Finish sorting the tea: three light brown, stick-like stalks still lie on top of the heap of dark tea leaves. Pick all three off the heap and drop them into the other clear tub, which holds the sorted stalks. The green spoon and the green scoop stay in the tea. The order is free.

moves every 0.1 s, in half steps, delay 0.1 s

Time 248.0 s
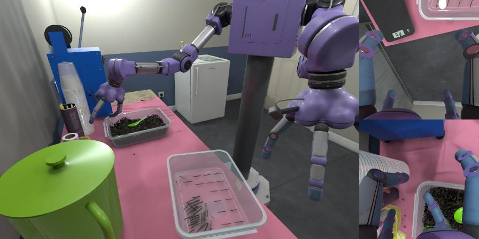C527 R401605477455588516583547470052t500455679i610500679m500527679r391500679 L580575336514598484420520557195t500610679i610500679m500390679r390500679

R497528500
R500532500
R503534500
R504532499
R504524499
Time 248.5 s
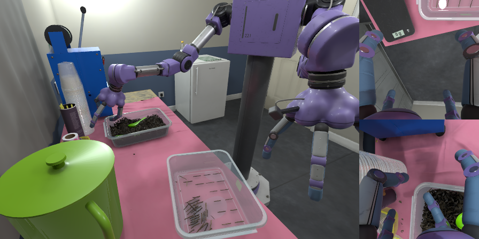C527 R401612477456588516583547470052t500455679i610500679m500527679r391500679 L580575336514598484420520557195t500610679i610500679m500390679r390500679

R504518499
hold
R501504499
hold
hold
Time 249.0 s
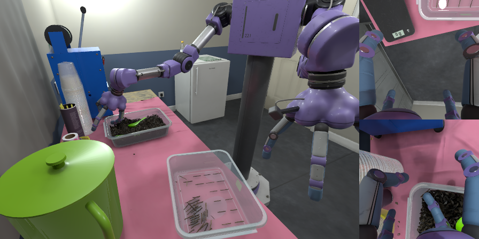C527 R401616476455588516583547470052t500455679i610500679m500527679r391500679 L580575336514598484420520557195t500610679i610500679m500390679r390500679

hold
R501506499
R501516499
R504522499
R504522499
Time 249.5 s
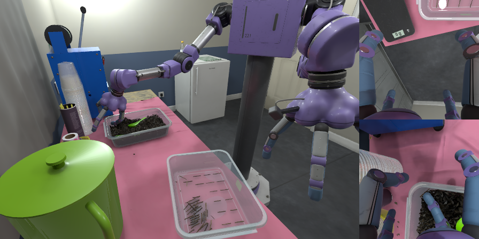C527 R402617476455588516583547470052t500455679i610500679m500527679r391500679 L580575336514598484420520557195t500610679i610500679m500390679r390500679

R504520499
R503518500
R501516499
R501514499
R500510500
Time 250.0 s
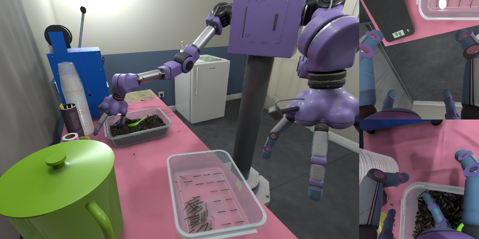C527 R402622476455588516583547470052t500455679i610500679m500527679r391500679 L580575336514598484420520557195t500610679i610500679m500390679r390500679

R500508500
hold
R500504500
hold
hold
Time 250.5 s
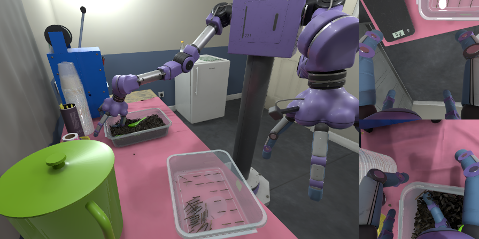C527 R403624476456588516583547470051t500455679i610500679m500526678r391500679 L580575336514598484420520557195t500610679i610500679m500390679r390500679

hold
hold
R497502500
hold
R496500501
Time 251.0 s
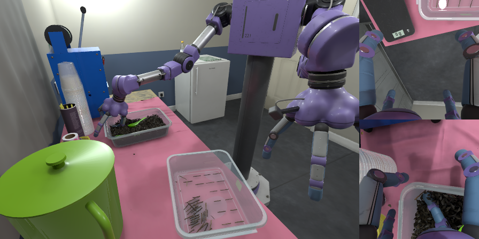C527 R402624476456588516583547470051t500455679i610500679m500526678r391500679 L580575336514598484420520557195t500610679i610500679m500390679r390500679

hold
R499502501
R499502501
hold
hold
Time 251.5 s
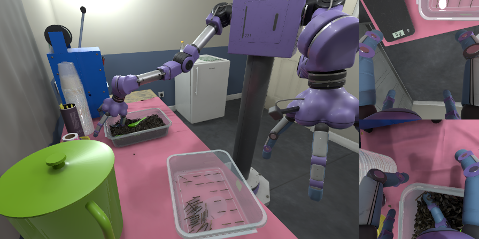C527 R402624476456588516583547470051t500455679i610500679m500526678r391500679 L580575336514598484420520557195t500610679i610500679m500390679r390500679

Rm500498500
hold
hold
Rm500498500
hold
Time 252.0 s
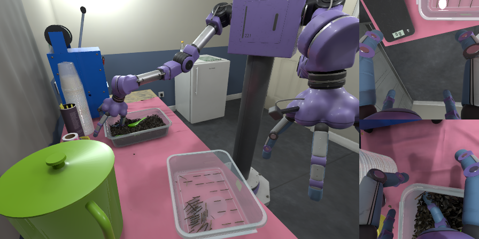C527 R402624476456588516583547470050t500455679i610500679m500525678r391500679 L580575336514598484420520557195t500610679i610500679m500390679r390500679

Rm500498500
hold
Rm500498500
hold
hold
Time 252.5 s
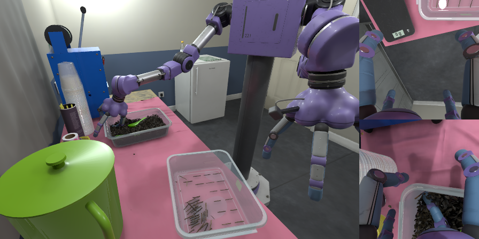C527 R402624476455588516583547470048t500455679i610500679m500523678r391500679 L580575336514598484420520557195t500610679i610500679m500390679r390500679

hold
hold
hold
hold
hold
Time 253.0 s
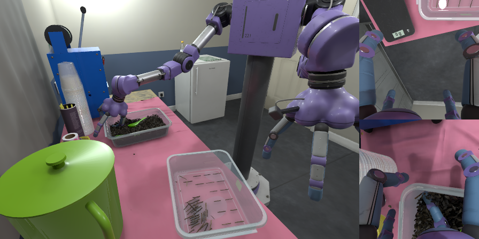C527 R402624476455588516583547470048t500455679i610500679m500523679r391500679 L580575336514598484420520557195t500610679i610500679m500390679r390500679

hold
hold
hold
hold
hold
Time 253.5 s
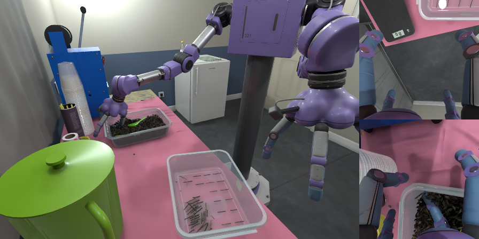C527 R402624476455588516583547470048t500455679i610500679m500523679r391500679 L580575336514598484420520557195t500610679i610500679m500390679r390500679

hold
hold
hold
hold
hold
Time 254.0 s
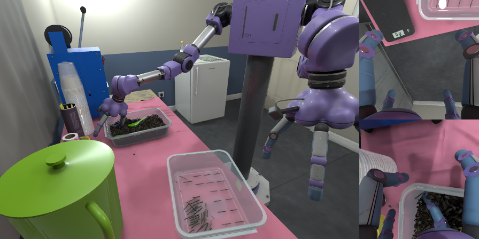C527 R402624476455588516583547470048t500455679i610500679m500523679r391500679 L580575336514598484420520557195t500610679i610500679m500390679r390500679

hold
hold
hold
hold
hold
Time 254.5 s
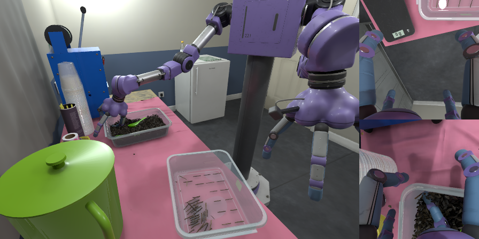C527 R402624476455588516583547470048t500455679i610500679m500523679r391500679 L580575336514598484420520557195t500610679i610500679m500390679r390500679

hold
hold
hold
hold
hold
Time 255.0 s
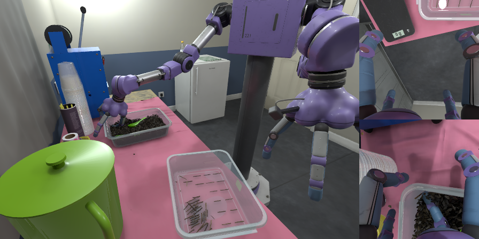C527 R402624476455588516583547470048t500455679i610500679m500523679r391500679 L580575336514598484420520557195t500610679i610500679m500390679r390500679

hold
hold
hold
hold
hold
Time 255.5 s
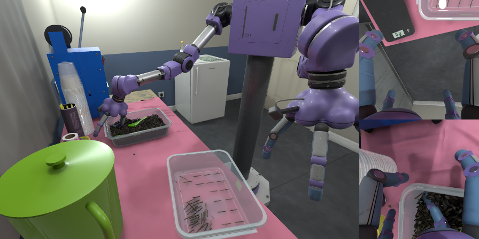C527 R402624476455588516583547470048t500455679i610500679m500523679r391500679 L580575336514598484420520557195t500610679i610500679m500390679r390500679

hold
hold
hold
hold
hold
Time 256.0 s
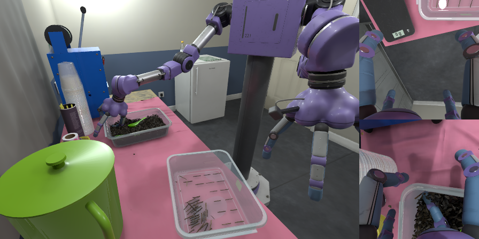C527 R402624476455588516583547470048t500455679i610500679m500523679r391500679 L580575336514598484420520557195t500610679i610500679m500390679r390500679

Rm500502500
hold
hold
Rm500502500
hold
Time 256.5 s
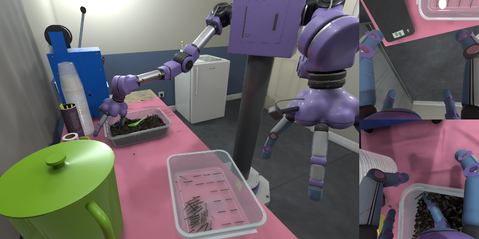C527 R402624476455588516583547470049t500455679i610500679m500524679r391500679 L580575336514598484420520557195t500610679i610500679m500390679r390500679

hold
hold
Rm500502500
hold
hold
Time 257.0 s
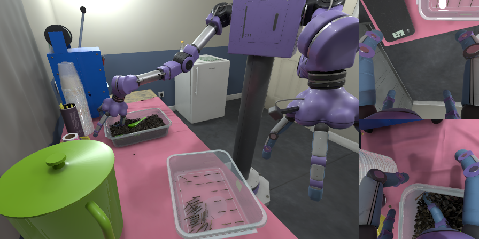C527 R402624476455588516583547470050t500455679i610500679m500525678r391500679 L580575336514598484420520557195t500610679i610500679m500390679r390500679

Rm500502501
hold
hold
hold
hold
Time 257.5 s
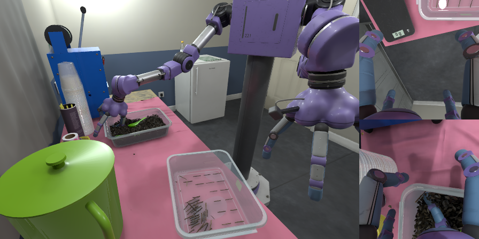C527 R402624476455588516583547470051t500455679i610500679m500526679r391500679 L580575336514598484420520557195t500610679i610500679m500390679r390500679

hold
R500500497
R500500494
R500500492
R500500492
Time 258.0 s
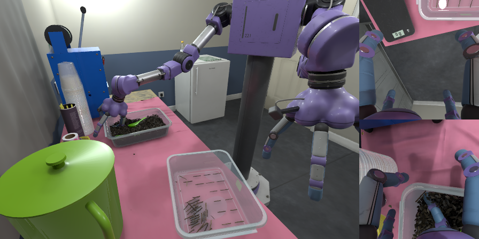C527 R402624475455588516583547470051t500455679i610500679m500526679r391500679 L580575336514598484420520557195t500610679i610500679m500390679r390500679

R499500493
hold
R497498497
hold
R497496500
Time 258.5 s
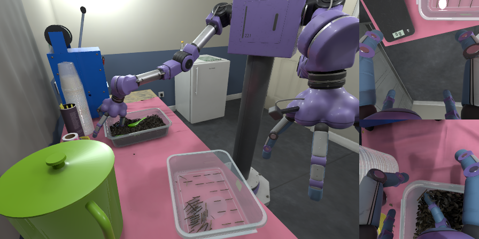C527 R402624474455588516583547470052t500455679i610500679m501527679r391500679 L580575336514598484420520557195t500610679i610500679m500390679r390500679

R497496500
R497494500
R499494501
R499494501
R499496501
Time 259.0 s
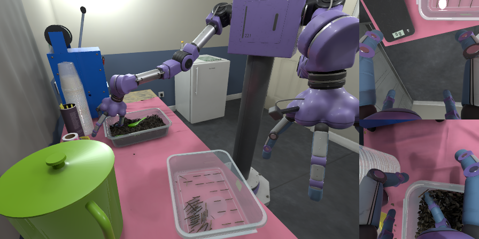C527 R401623474455588516583547470052t500455679i610500679m501527679r391500679 L580575336514598484420520557195t500610679i610500679m500390679r390500679

R499494501
R498494504
R498494504
R498496504
R498496504
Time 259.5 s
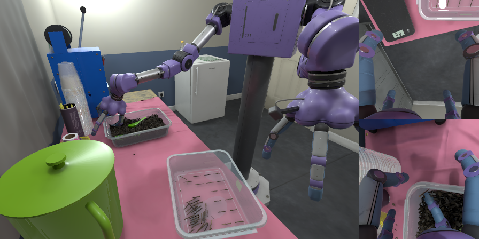C527 R401621475455588516583547470052t500455679i610500679m500527679r391500679 L580575336514598484420520557195t500610679i610500679m500390679r390500679

hold
R498498504
hold
R500498506
hold
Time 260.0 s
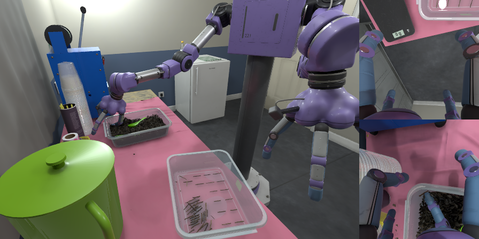C527 R400621476455588516583547470053t500455679i610500679m500528679r391500679 L580575336514598484420520557195t500610679i610500679m500390679r390500679

R500500503m499499499
R500500503
hold
R500500503m501500500
hold
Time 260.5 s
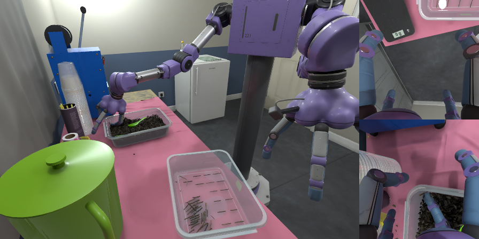C527 R400620476455588516583547470052t500455679i610500679m499527678r391500679 L580575336514598484420520557195t500610679i610500679m500390679r390500679

R500500503m502500500
Rm502499500
Rm501500500
Rm499500500
hold
